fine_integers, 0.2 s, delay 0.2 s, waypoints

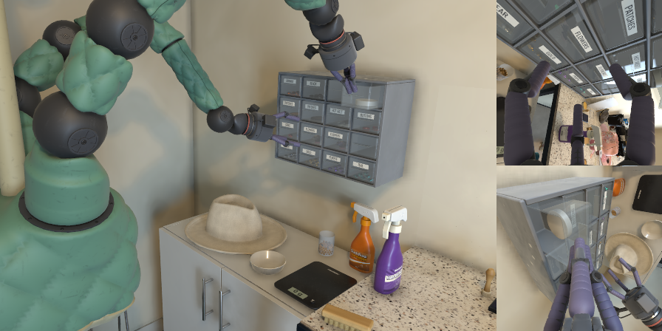R 727 -275 613, 64 0 -77, -67 -50 -55, 2. L 726 -82 456, 92 -32 -24, 23 -8 97, 82. Camera -207 -887 722, 65 70 -29, 74 -68 2
72702,-27528,61273,-23123,13388,-8309,187,72601,-8206,45559,15529,11032,8634,8159

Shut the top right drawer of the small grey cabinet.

78120,-27548,61254,-23101,13368,-8378,0,72613,-8180,45557,15490,11031,8637,8161
